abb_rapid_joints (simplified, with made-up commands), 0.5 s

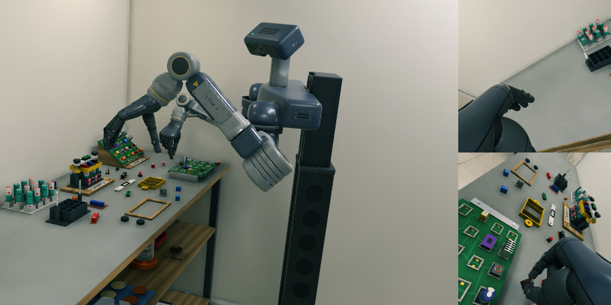R joints 76 67 -59 65 93 -103 -82, 428 -460 70, 0 0 -100, 35 94 0, 0, tips 15 36 124, 16 58 125, 6 44 63, -10 42 56, -22 41 52. L joints 90 96 -46 95 96 -97 9, 394 427 330, 0 0 -100, -100 0 0, 96, tips 15 12 123, 21 -106 124, 4 -106 125, -13 -107 122, -28 -104 102. Torso joints 516. Base. Camera 133 1589 650, 2 -97 -26, -100 -5 9
T_ROB_R: MoveAbsJ [76.1,66.7,-59.0,64.9,93.0,-103.1,-82.5], v10, fine, tool0;
T_ROB_R: g_MoveTo 0.4;
T_ROB_R: Set_thumb [15.2,36.1,123.9];
T_ROB_R: Set_index [15.8,58.5,125.3];
T_ROB_R: Set_middle [6.1,44.5,63.2];
T_ROB_R: Set_ring [-10.4,42.1,56.2];
T_ROB_R: Set_little [-21.7,41.1,51.6];
T_ROB_L: MoveAbsJ [89.9,96.3,-45.7,94.6,95.6,-96.7,9.2], v10, fine, tool0;
T_ROB_L: g_MoveTo 96.0;
T_ROB_L: Set_thumb [15.1,12.0,123.1];
T_ROB_L: Set_index [21.1,-105.7,124.2];
T_ROB_L: Set_middle [4.0,-106.2,125.3];
T_ROB_L: Set_ring [-12.5,-106.9,121.5];
T_ROB_L: Set_little [-28.1,-104.4,102.2];
Set_torso [516.3];
Set_base [0.0,0.0,0.0];

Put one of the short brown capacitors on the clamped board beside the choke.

T_ROB_R: MoveAbsJ [79.5,80.0,-84.1,69.5,111.7,-109.9,-114.9], v300, fine, tool0;
T_ROB_R: g_MoveTo 0.0;
T_ROB_R: Set_thumb [15.9,46.3,121.1];
T_ROB_R: Set_index [17.6,48.7,121.8];
T_ROB_R: Set_middle [6.0,44.4,63.0];
T_ROB_R: Set_ring [-10.1,41.9,56.4];
T_ROB_R: Set_little [-21.1,40.6,52.2];
T_ROB_L: MoveAbsJ [89.9,96.2,-45.7,94.7,95.6,-96.7,9.2], v10, fine, tool0;
Set_base [0.1,0.0,0.0];
